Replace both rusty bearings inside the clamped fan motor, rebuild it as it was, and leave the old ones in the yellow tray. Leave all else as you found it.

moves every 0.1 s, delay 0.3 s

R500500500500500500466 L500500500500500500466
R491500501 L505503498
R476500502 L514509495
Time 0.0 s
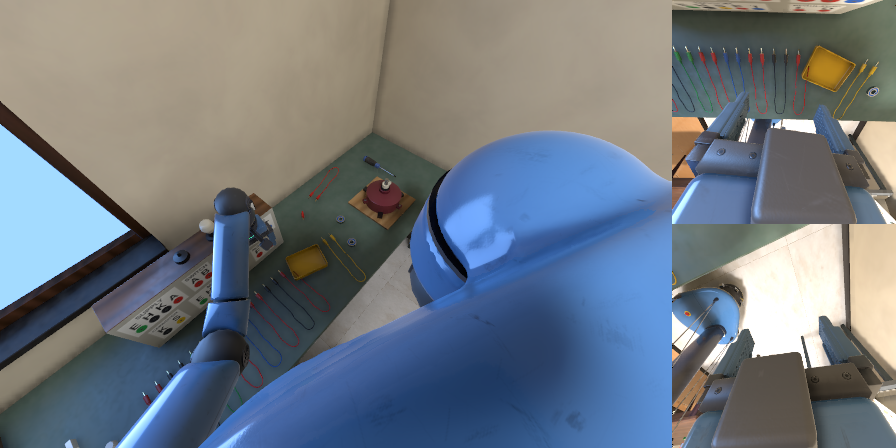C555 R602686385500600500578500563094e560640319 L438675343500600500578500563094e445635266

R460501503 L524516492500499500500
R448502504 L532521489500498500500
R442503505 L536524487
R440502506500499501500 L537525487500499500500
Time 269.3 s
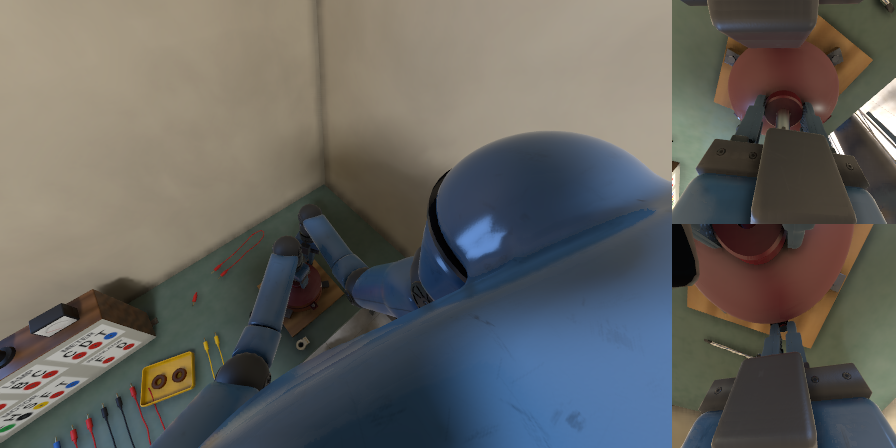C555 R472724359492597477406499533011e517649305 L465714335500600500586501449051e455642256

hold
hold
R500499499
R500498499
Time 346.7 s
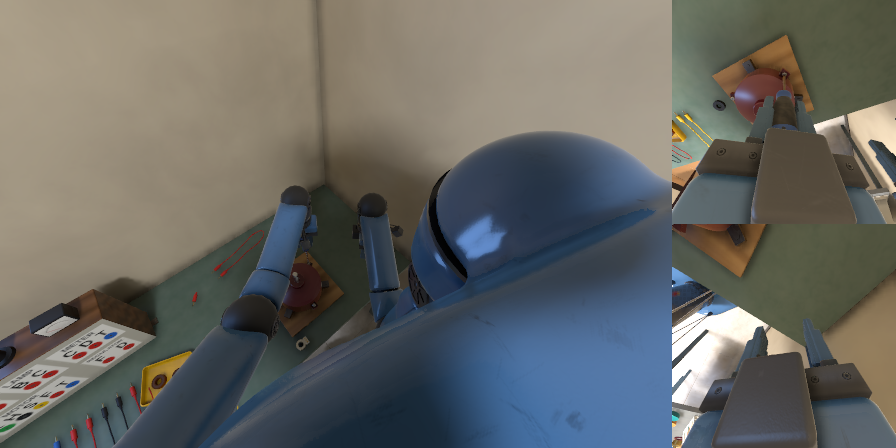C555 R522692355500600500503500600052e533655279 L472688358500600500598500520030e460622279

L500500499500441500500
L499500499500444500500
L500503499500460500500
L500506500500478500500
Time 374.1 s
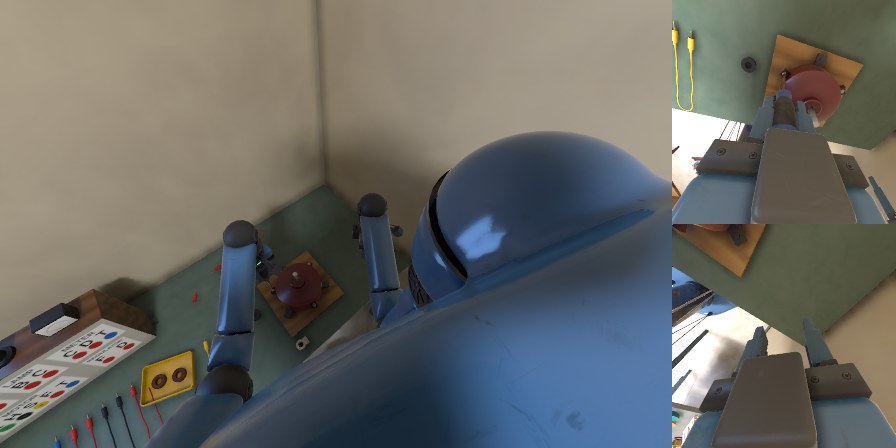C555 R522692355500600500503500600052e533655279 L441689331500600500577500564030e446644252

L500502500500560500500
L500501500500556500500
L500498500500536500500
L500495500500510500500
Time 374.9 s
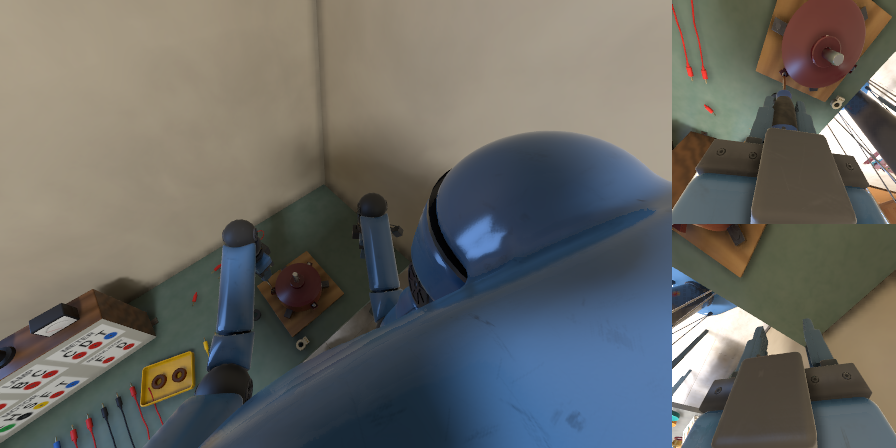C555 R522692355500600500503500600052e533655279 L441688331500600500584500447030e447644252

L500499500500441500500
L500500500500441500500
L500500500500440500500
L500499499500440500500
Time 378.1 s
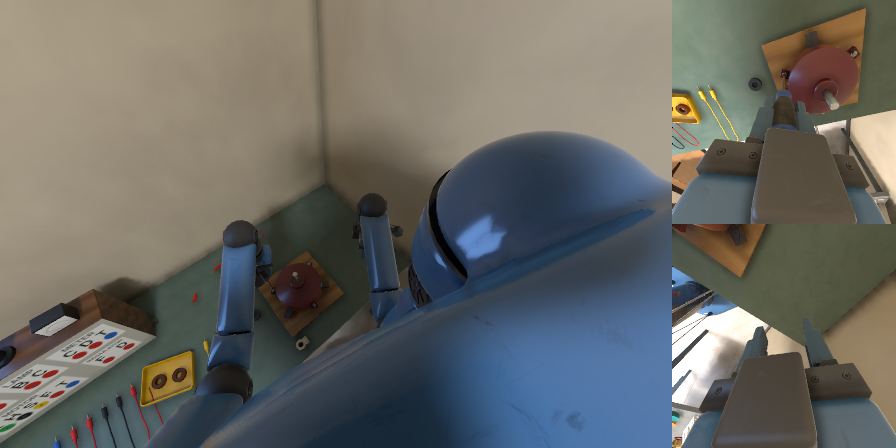C555 R522692355500600500503500600052e533655279 L441689331500600500599500512030e446644252

L500495500500510500500
L500494500500478500500
L500497499500453500500
L500499499500443500500
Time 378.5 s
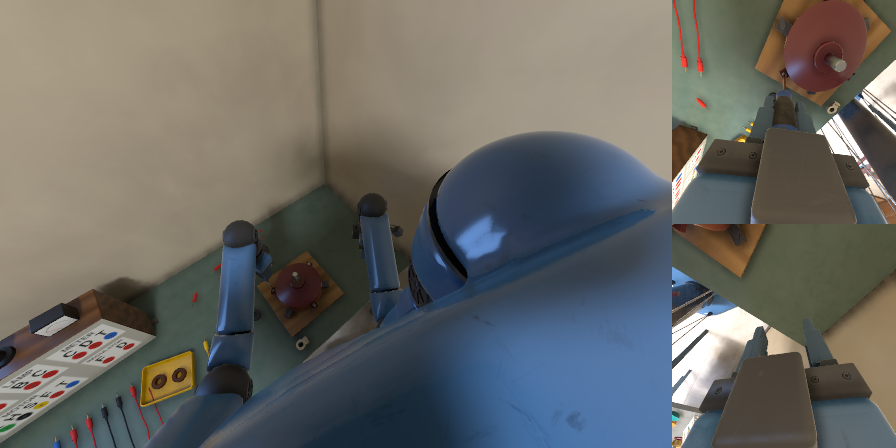C555 R522692355500600500503500600052e533655279 L441689331500600500587500450030e446644252

L500499500500441499500
L500499500500441499500
L500500500500441500500
L500500500500441500500
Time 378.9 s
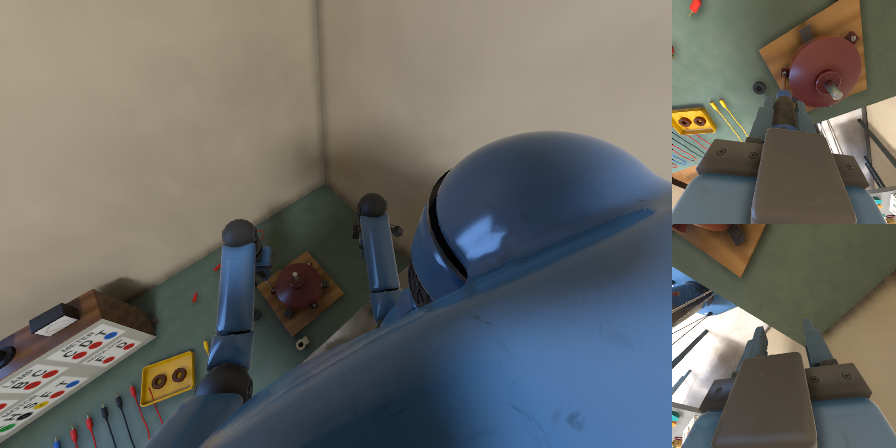C555 R522692355500600500503500600052e533655279 L441688331500600500599500517030e446644252

L500499499500441500500
L500499499500440500500
L500500499500440500500
L500500500500441500500
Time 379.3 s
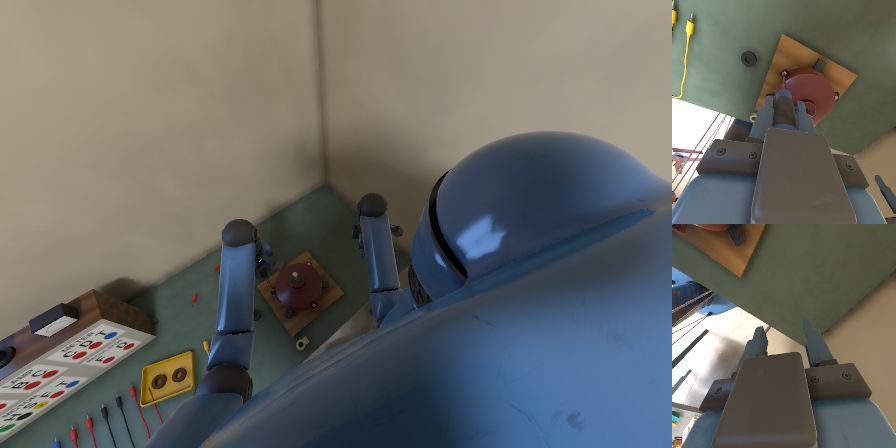C555 R522692355500600500503500600052e533655279 L441688331500600500549500587030e446644252

L500499500500441500500
L500499500500441500500
L500500500500444500500
L500503500501460500500
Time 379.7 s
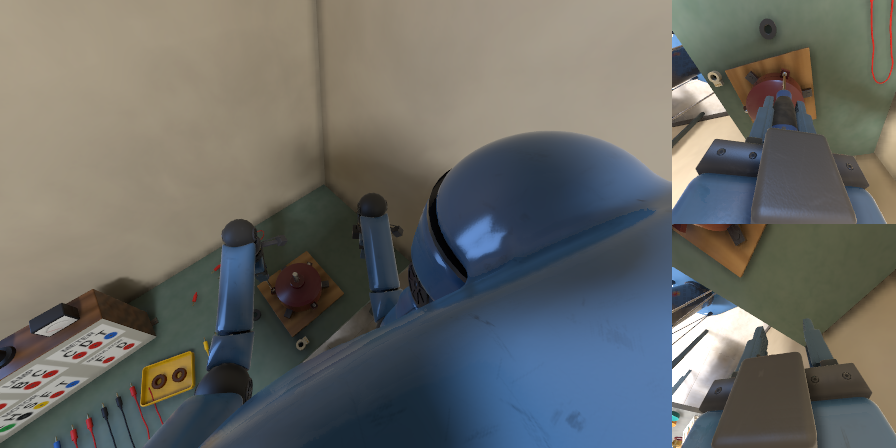C555 R522692355500600500503500600052e533655279 L441688331500600500462500592030e446644252

L500506500501478500500
L501505499500491500500
L501504499500497500500
hold
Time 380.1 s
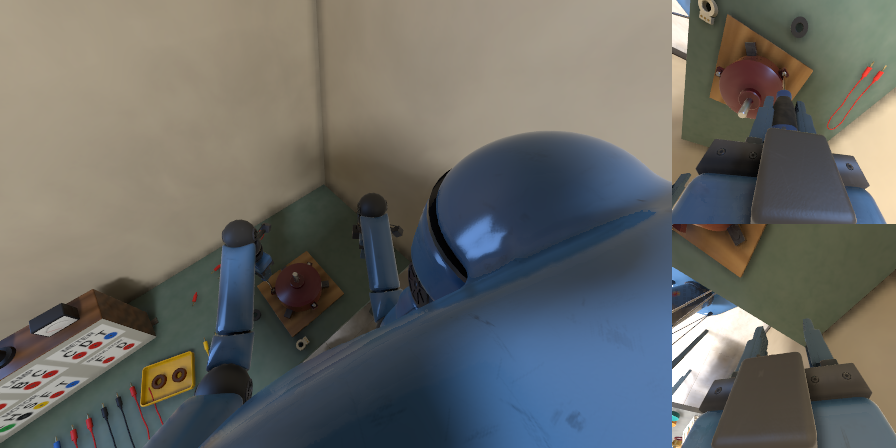C555 R522692355500600500503500600052e533655279 L441689331500600501411500546030e446644252

hold
L500504500499526499500
L500504500499551500500
L500504500500559500500
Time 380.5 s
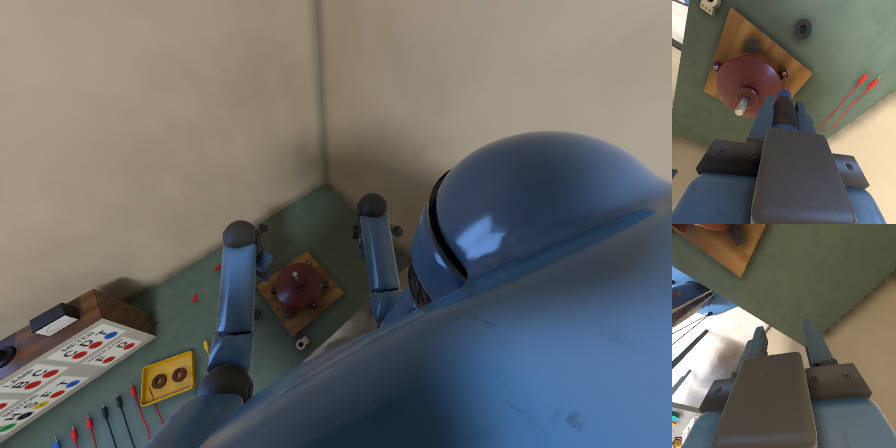C555 R522692356500600500503500600052e533655279 L441689331499600501409499541030e446644252

L500504499500560500500
L500504499500561500500
L500504500500561500500
L500504500500561500500
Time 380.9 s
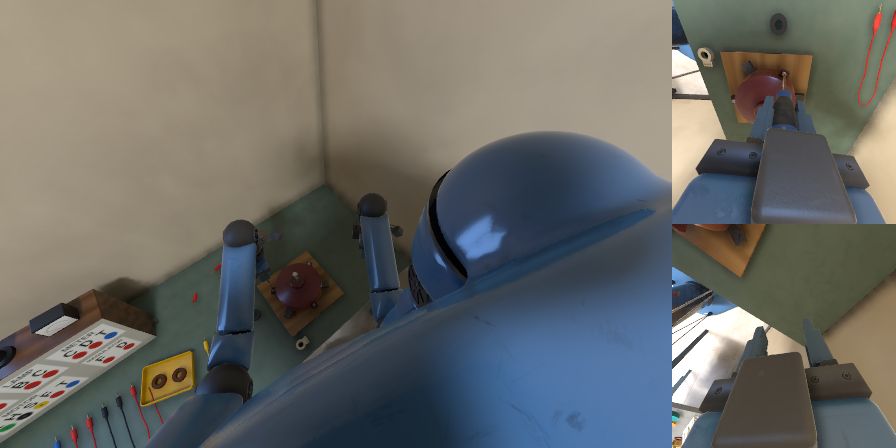C555 R522692355500600500503500600052e533655279 L441689331500600500456499590030e446644252

L500504499500561500500
L501504499500560500500
L501504499500561500500
L500504499500561500500
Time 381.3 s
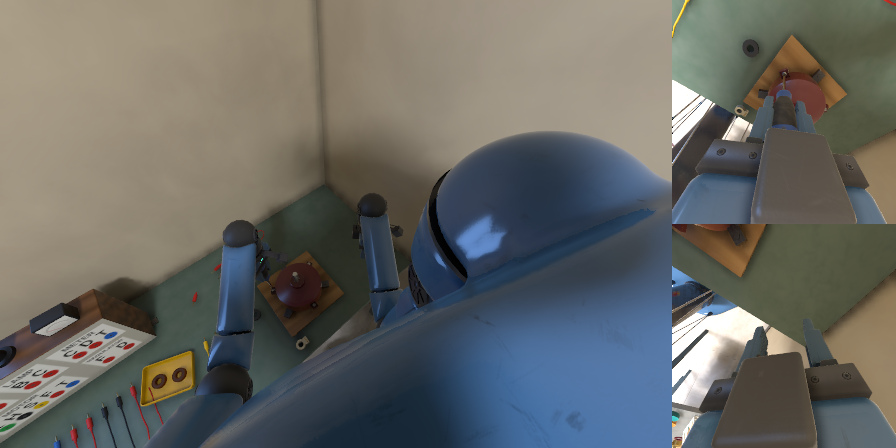C555 R522692355500600500503500600052e533655279 L441689331500600501544500590030e446644252

L500504499499561500500
L500504500499561500500
L500503499500557500500
L500500499500535500500
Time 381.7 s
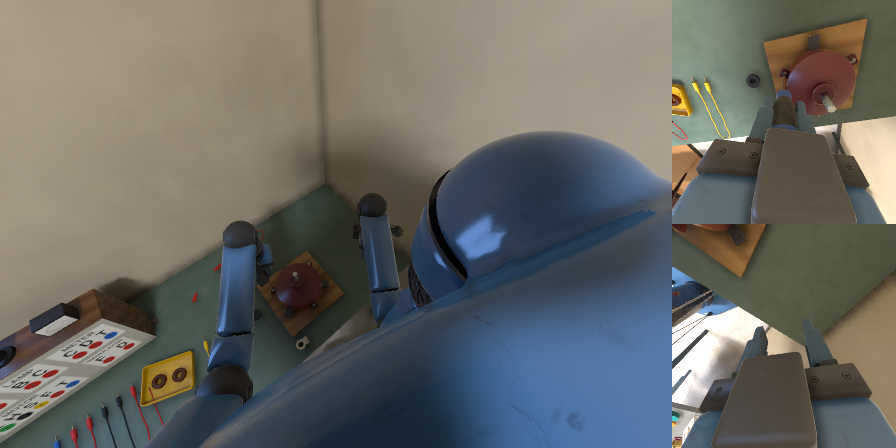C555 R522692355500600500503500600052e533655279 L441689331500600501598500522030e446645252

L500497499500509500500
L500496500500479500500
L500497501500454500500
L500499500500443499500
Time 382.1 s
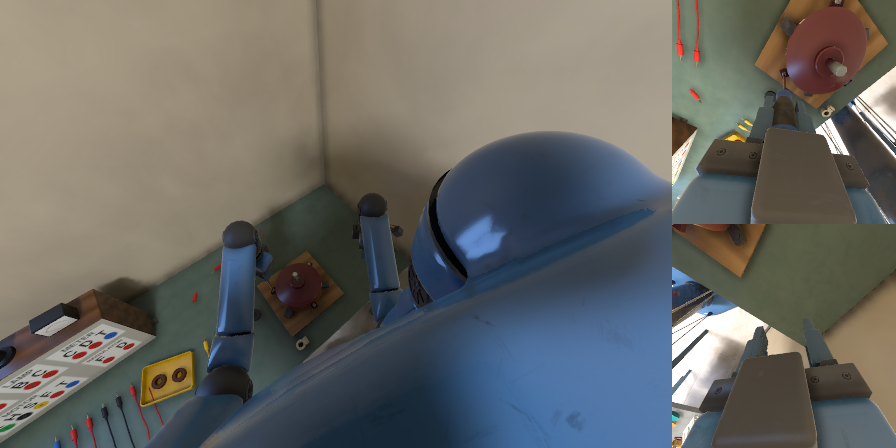C555 R522692355500600500503500600052e533655279 L441689330500600501592500460030e447645251

L500499500500441499500
L500499500500441500500
L500500500500441500500
L500500499500440499500
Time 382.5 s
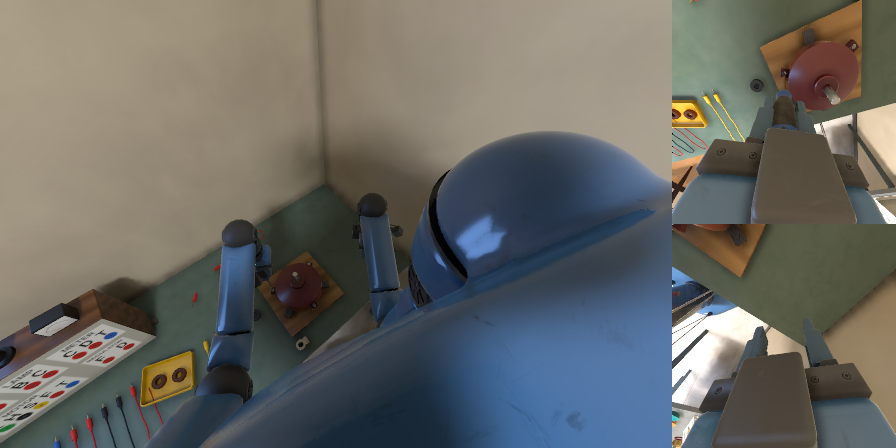C555 R522692355500600500503500600052e533655279 L441688330500600501596500527030e446644252

L500499499500440499500
L500499500500441500500
L500500500500441500500
L500500500500441500500
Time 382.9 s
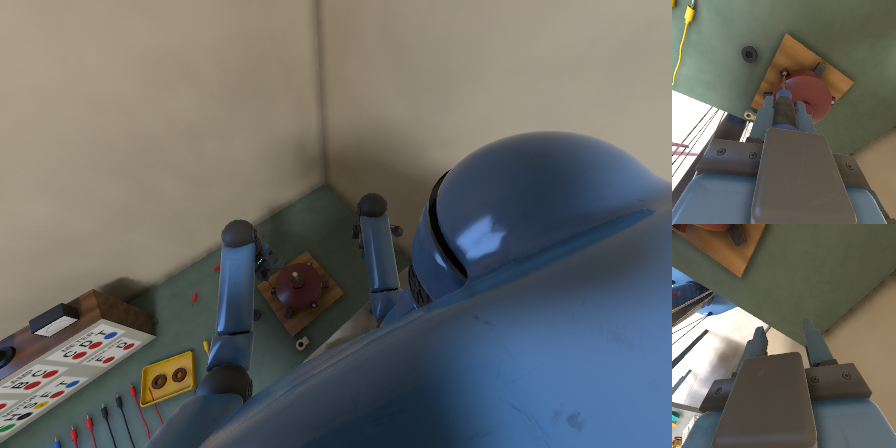C555 R522692355500600500503500600052e533655279 L441688330500600500539499592030e446644252

L500499500500441500500
L500499500500441500500
L500500500500444500500
L500504500500458500500
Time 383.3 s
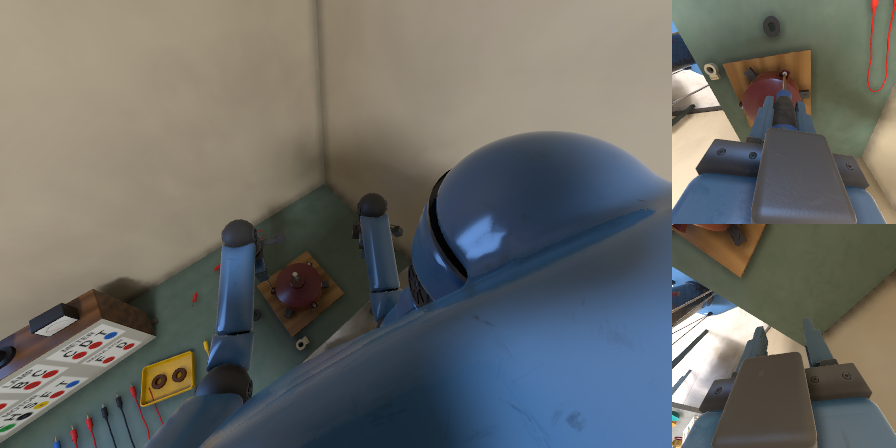C555 R522692355500600500503500600052e533655279 L441688330500600500453500588030e446644252

L500506500500476500500
L500505499500489500500
hold
hold
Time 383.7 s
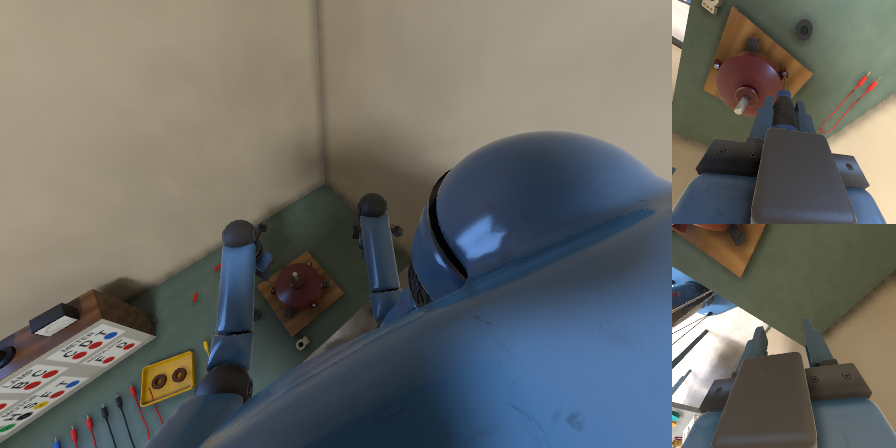C555 R522692355500600500503500600052e533655279 L441689331500600500407500536030e446644252

hold
L500502500500526500500
L500502500500551500500
L500502500500559500500
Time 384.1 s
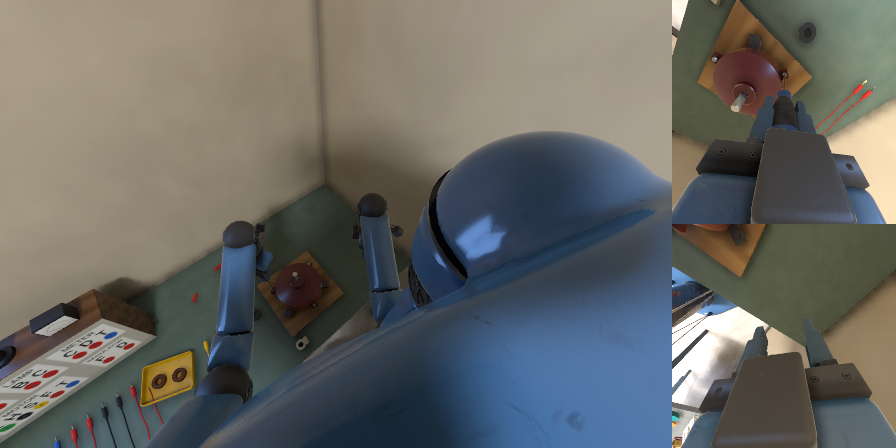C555 R522692355500600500503500600052e533655279 L441690331500600500405500530030e446644252

L500502500500560500500
L500502500500560500500
L500502500500561500500
L500502500500561500500
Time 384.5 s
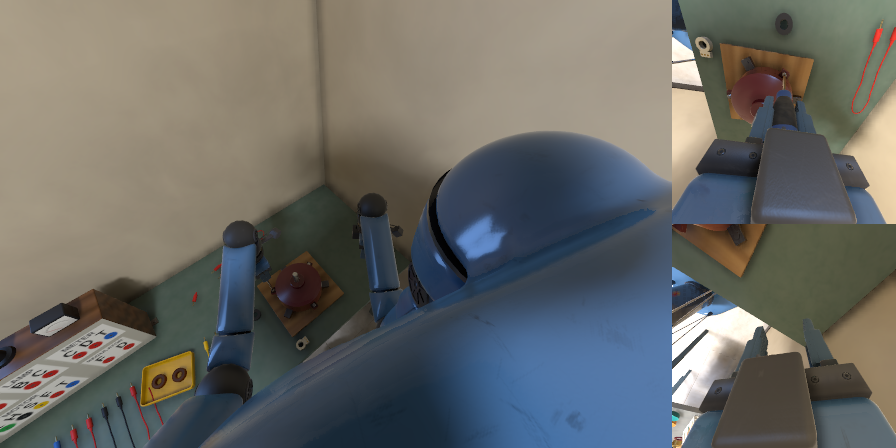C555 R522692355500600500503500600052e533655279 L441690331500600500446500584030e446644252

L500502500500561500500
L500502499500561500500
L500502499500560500500
L500502500500560500500
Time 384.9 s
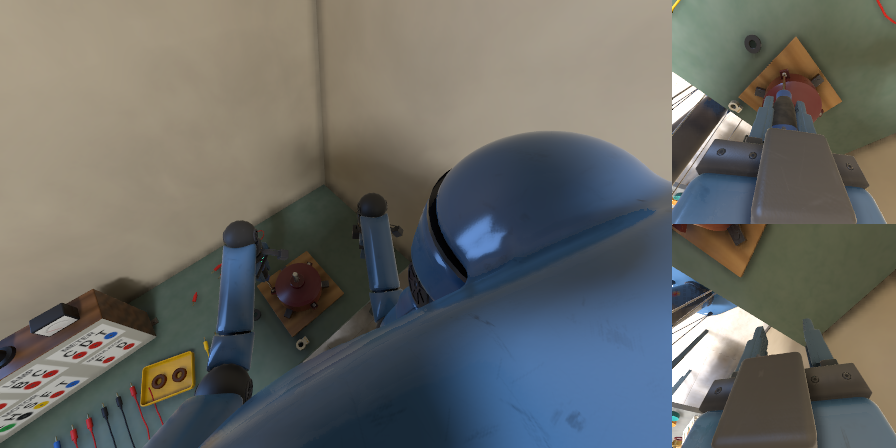C555 R522692355500600500503500600052e533655279 L441690331500600500533500595030e446644252

L501502500500561500500
L501502500500561500500
L500501500500556500500
L500498499500536500500
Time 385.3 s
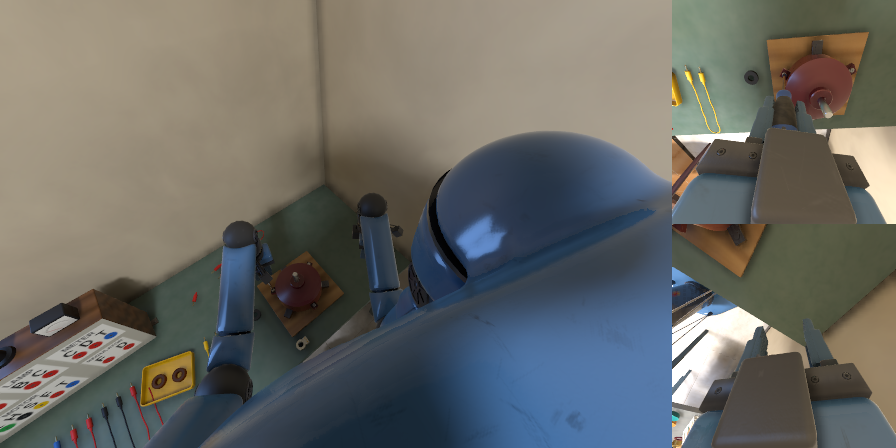C555 R522692355500600500503500600052e533655279 L441690331500600501594500534030e446644252

L500495499500509500500
L500494500500478500500
L500497500500453500500
L500499500500443500500
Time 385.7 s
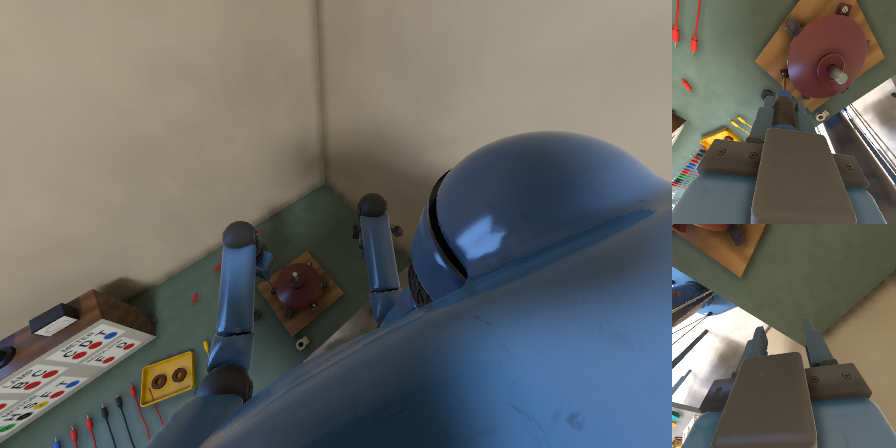C555 R522692355500600500503500600052e533655279 L441689330500600501596500471030e446644251

L500499500500441499500
L500499500500441499500
L500500500500441500500
L500500500500441500500
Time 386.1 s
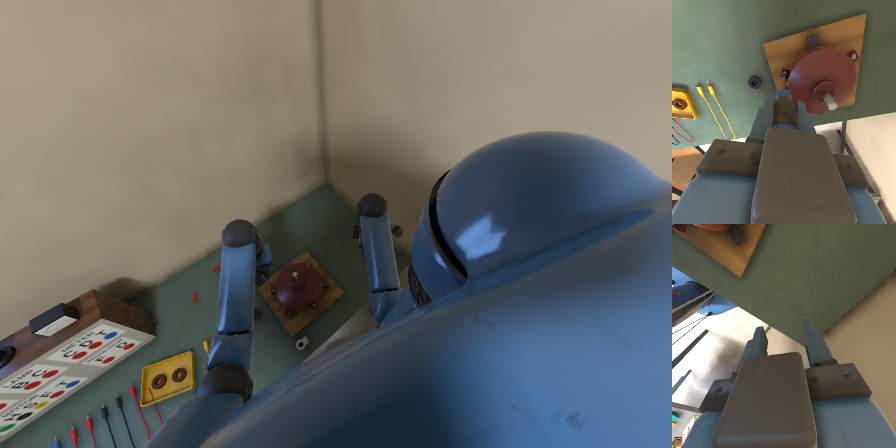C555 R522692355500600500503500600052e533655279 L441688331500600500592500538030e446644252

L500499499500441500500
L500499499500441500500
L500500499500441500500
L500500500500440500500
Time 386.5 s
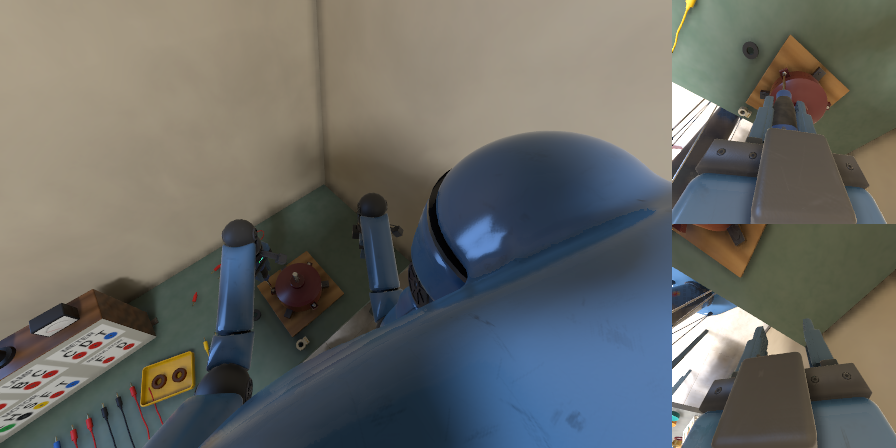C555 R522692355500600500503500600052e533655279 L441688331500600500528500596030e446644252

L500499500500440500500
L501499500501441500500
L501500500501444500500
L500504499500460500500
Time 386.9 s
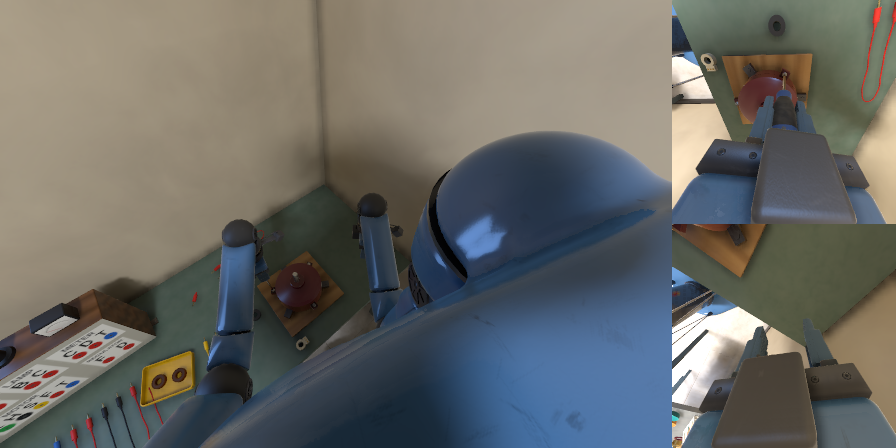C555 R522692355500600500503500600052e533655279 L441688330500600500442500582030e446644252

L500506499500478500500
L500505500500491500500
hold
hold
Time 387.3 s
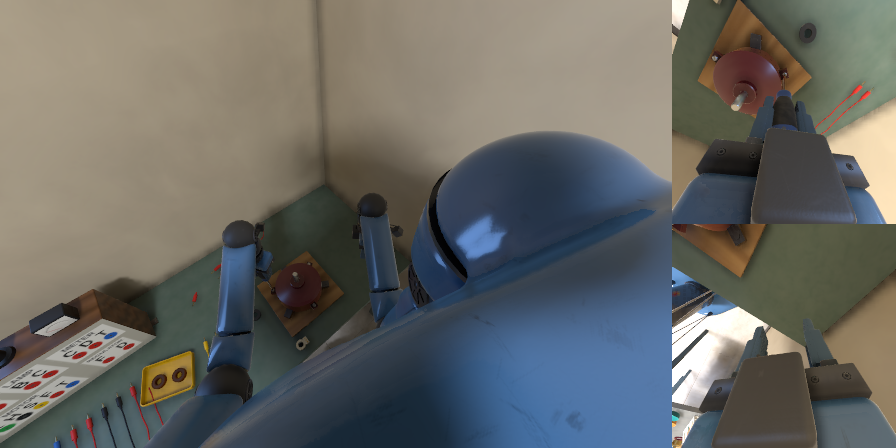C555 R522692355500600500503500600052e533655279 L441689330500600500403500525030e446644252

L500502500500525500500
L500502500500550500500
L500502500500559500500
L500502500500560500500
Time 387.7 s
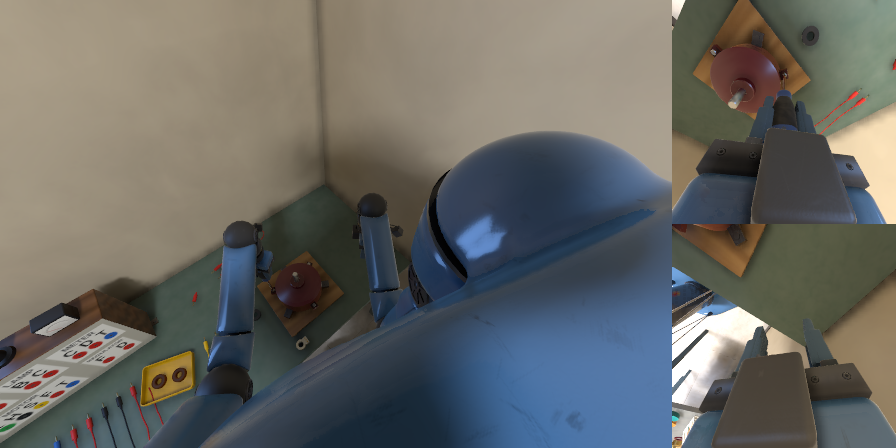C555 R522692355500600500503500600052e533655279 L441690331500600500403500525030e446644252

L500502500500561499500
L500502500500561499500
L500502500500561500500
L500502500500561500500
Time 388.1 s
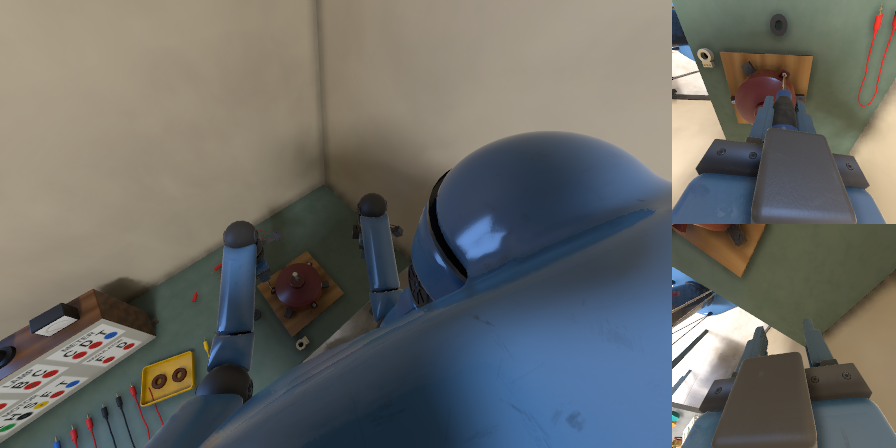C555 R522692355500600500503500600052e533655279 L441690331499600500457499590030e446644252

L500502500500560500500
L501502500500560500500
L501502500500561500500
L500502500500561500500
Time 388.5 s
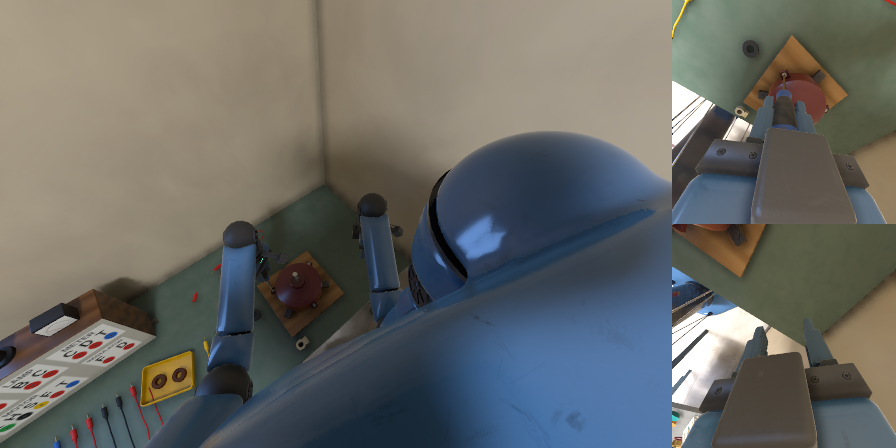C555 R522692355500600500503500600052e533655279 L441690331500600501544500590030e446644252

L500502500500561500500
L501502500500561500500
L501502500500560500500
L501501500500556500500
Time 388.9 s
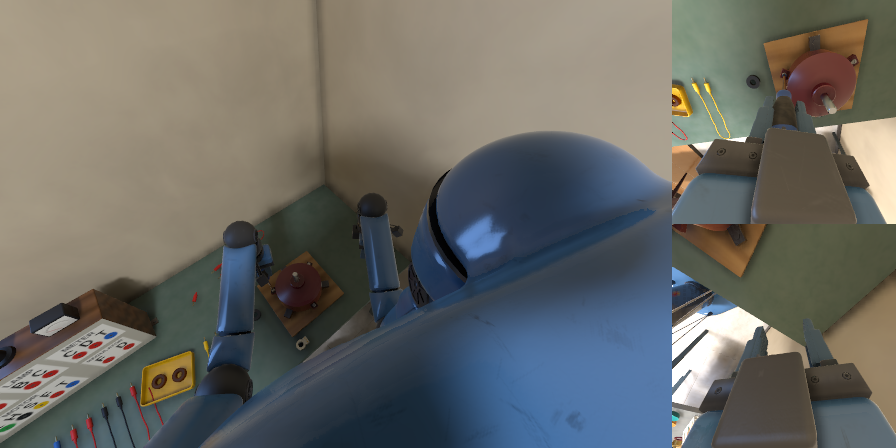C555 R522692355500600500503500600052e533655279 L441690331500600501598500522030e446644252

L500498500500536500500
L500495500500510500500
L500494499500477499500
L500497499500453500500
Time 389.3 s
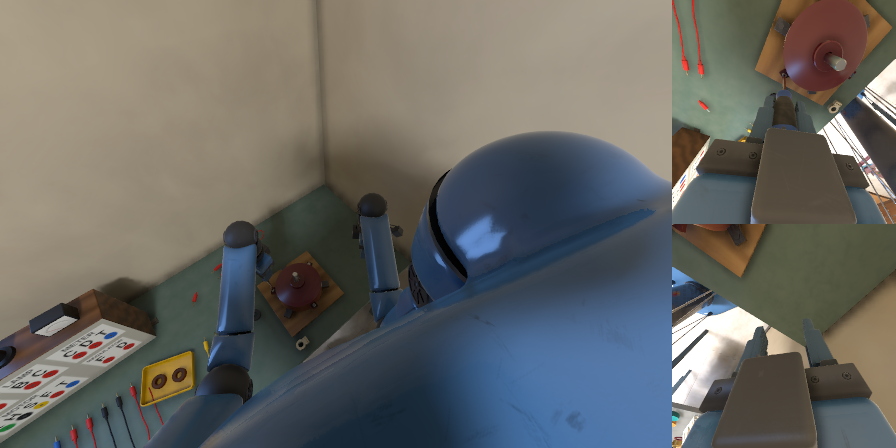C555 R522692355500600500503500600052e533655279 L441690331500600501582501443030e446644252

L500499499499443500500
L500499500500441500500
L500499500500441500500
L500500500500441499500
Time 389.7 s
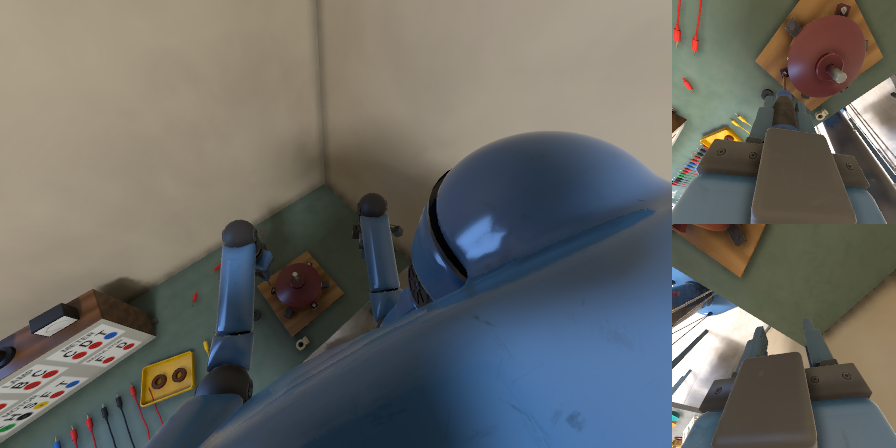C555 R522692355500600500503500600052e533655279 L441688330500600500598500482030e446644252

L500500500500441499500
L500499499500441500500
L500499499500441500500
L500500500500440500500
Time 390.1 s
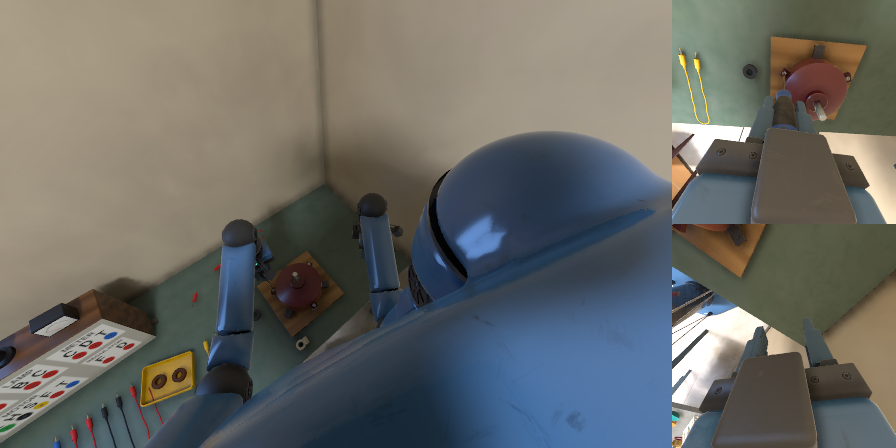C555 R522692355500600500503500600052e533655279 L441688331500600500575500566030e446644252

L500500500500440500500
L500499500500441500500
L500499500500441500500
L500500500500444500500
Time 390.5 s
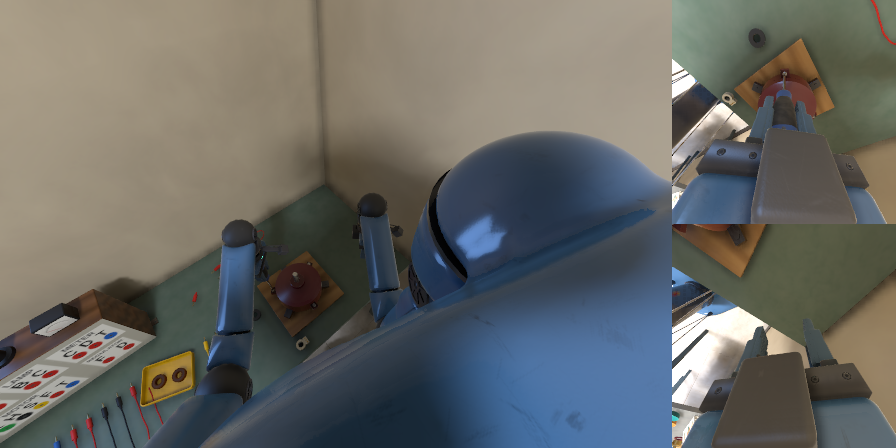C555 R522692355500600500503500600052e533655279 L441689331500600500495500600030e446644252

L500503500500460500500
L500506500500478500500
L500505499500491500500
hold
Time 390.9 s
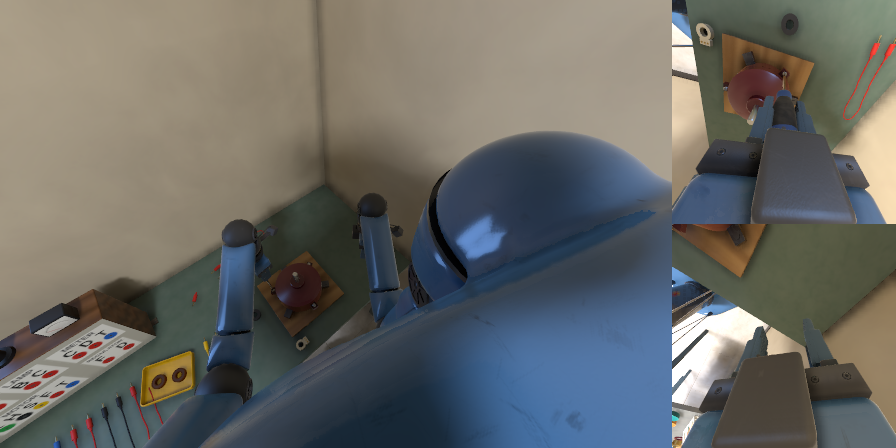C555 R522692355500600500503500600052e533655279 L441689331500600500423500563030e446644252

L500504500500500500500
L500504500
L500504500500504500500
L500504499500525500500
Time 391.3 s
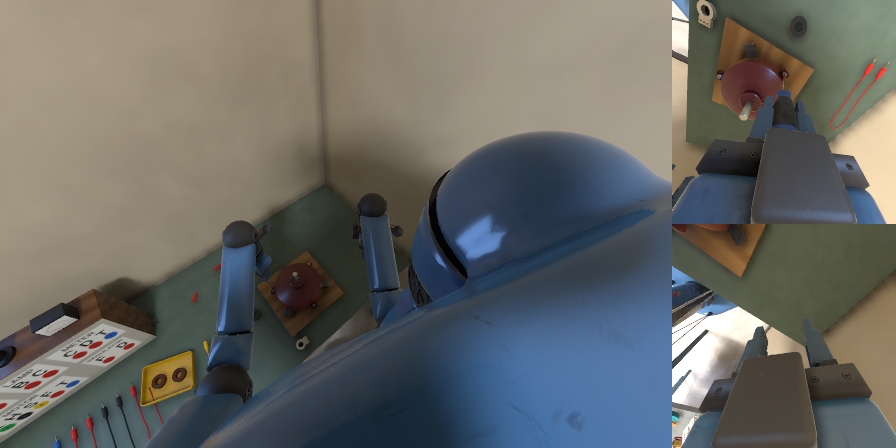C555 R522692356500600500503500600052e533655280 L441689331500600501415500553030e446644252

L500504499500548500500
L500504499500558500500
L500504500500561500500
L500504500500561500500
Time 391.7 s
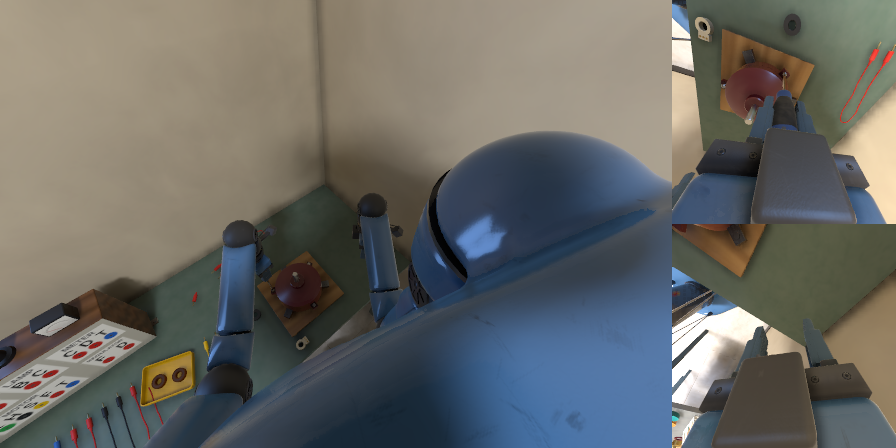C555 R522692355500600500503500600052e533655279 L441689331500600500431500572030e446644252

L500504500500560500500
L500504500500560500500
L500504500500561500500
L500504500500561500500
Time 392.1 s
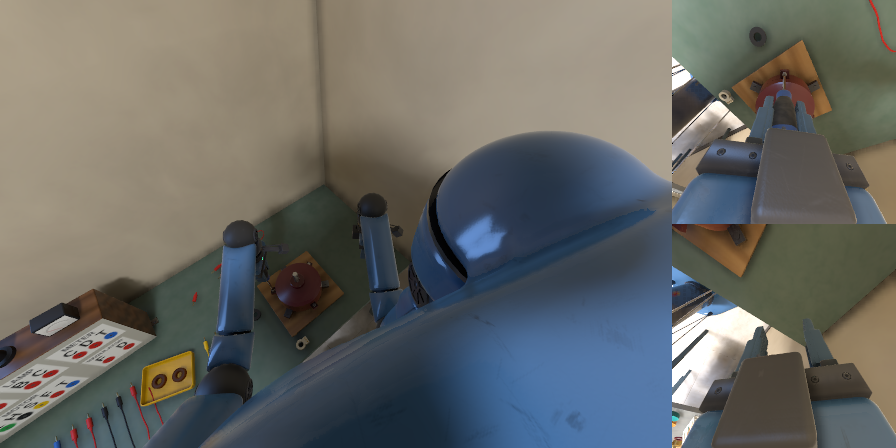C555 R522692355500600500503500600052e533655279 L441689331500600500512500599030e446644252

L500504500500561500500
L500504500500561500500
L500504500500561500500
L500504500500561500500
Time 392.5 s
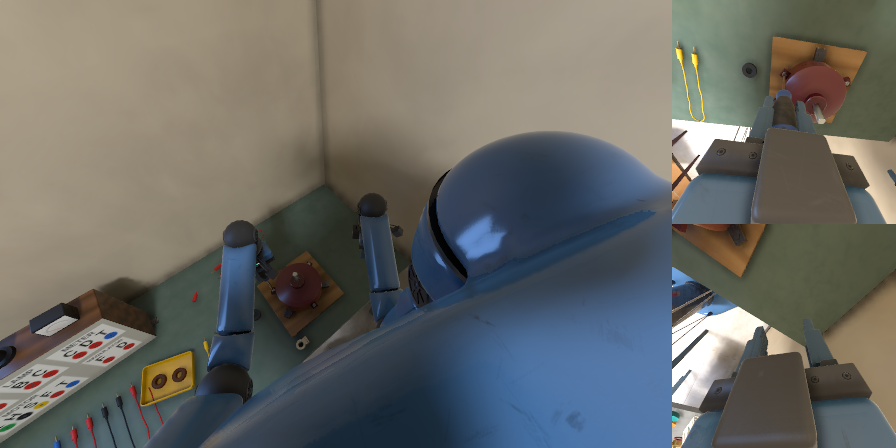C555 R522692355500600500503500600052e533655279 L441689331500600500585500552030e446644252

L500503500500556500500
L500500499500535500500
L500497499500509500500
L500496500500479500500
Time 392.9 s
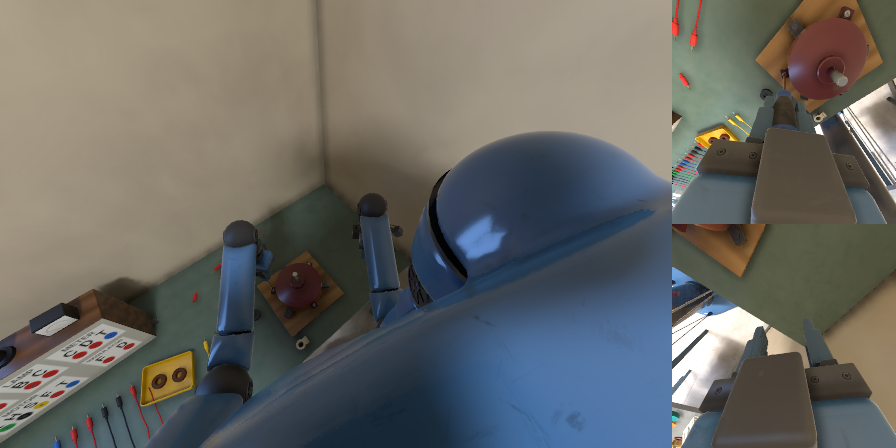C555 R522692355500600500503500600052e533655279 L441689331500600500594500466030e446644252

L500497501500454499500
L500498500500443499500
L500499499500441500500
L500500500500441500500
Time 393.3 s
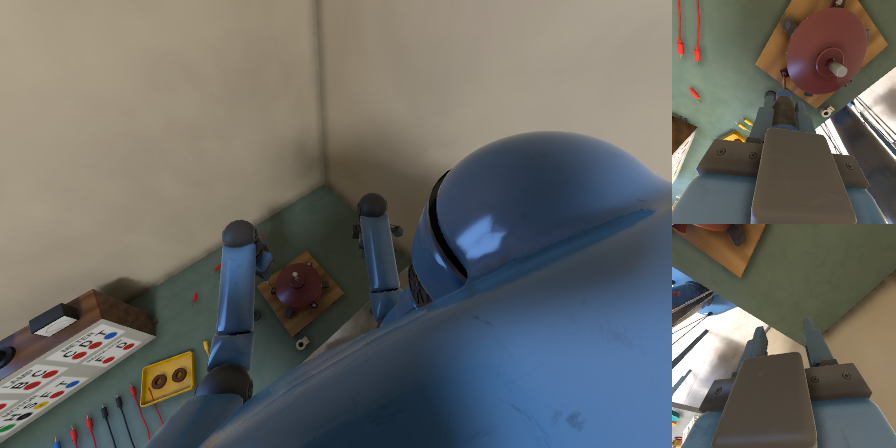C555 R522692355500600500503500600052e533655279 L441689330500600500596500470030e447644252

L500500500500441500500
L500499500500440500500
L500499500500440500500
L500499499500441500500
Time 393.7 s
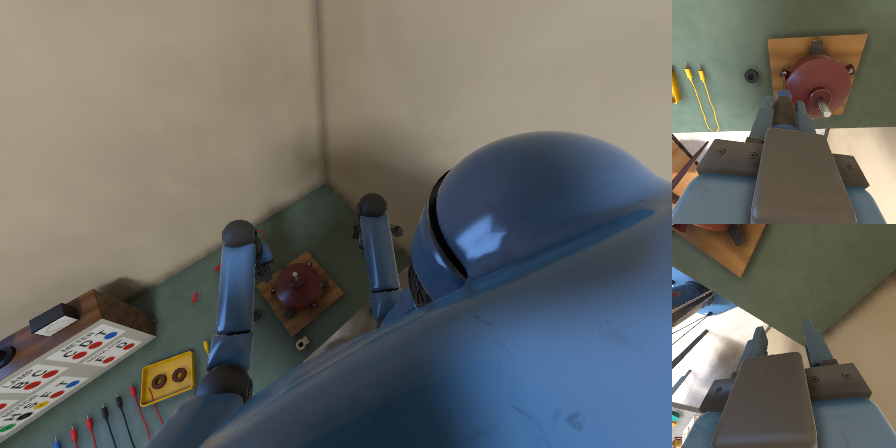C555 R522692355500600500503500600052e533655279 L441689331500600500583500556030e446644252

L500500499500441500500
L500500500500441500500
L500499500500441500500
L500499500501441500500
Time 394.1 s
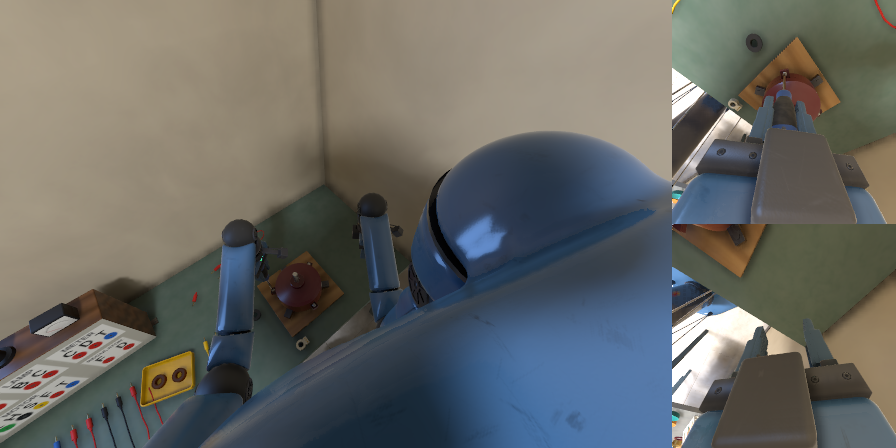C555 R522692355500600500503500600052e533655279 L441688330500600500508500600030e446644252

L501500499501443500500
L501504499500458500500
L500507500500476500500
L500505500500490500500
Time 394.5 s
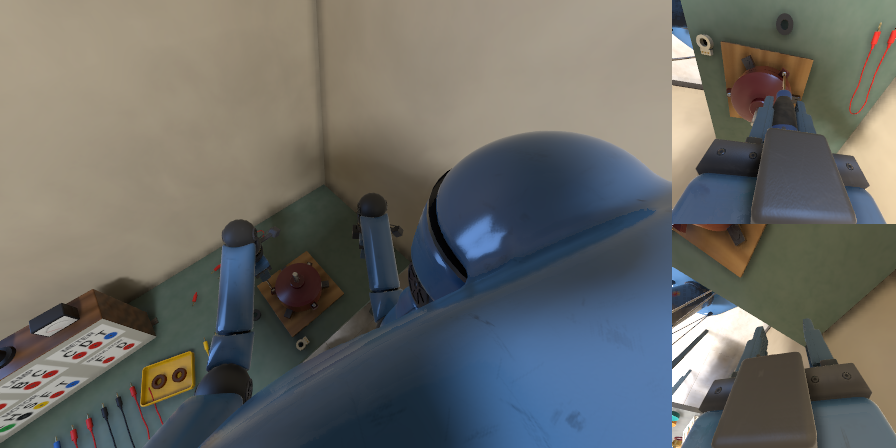C555 R522692355500600500503500600052e533655279 L441688330500600500427500569030e446644252

hold
hold
L500502500500523500500
L500502500500547500500
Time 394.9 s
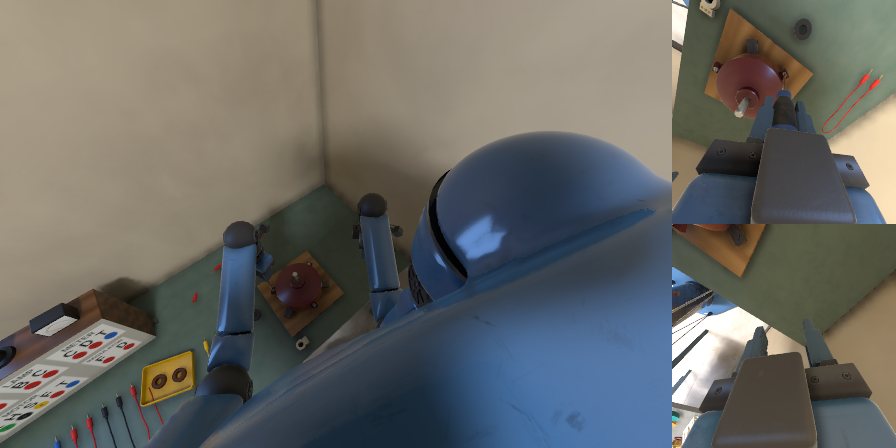C555 R522692355500600500503500600052e533655279 L441690331500600500409500542030e446644252

L500502500500556500500
L500502500500557500500
L500502500500557500500
L500502500500557500500
